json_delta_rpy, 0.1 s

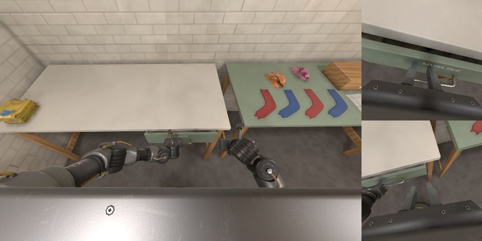R 404 -225 961, 56 0 -83, 0 -100 0, 27. L 522 46 742, 69 1 -73, 1 -100 0, 27. Base. Head 0 57. Camera 119 1 1594, 54 0 -84, 0 -100 0

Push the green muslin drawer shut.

{"left": {"position": {"x": 1.9, "y": 0.0, "z": 0.0}}}
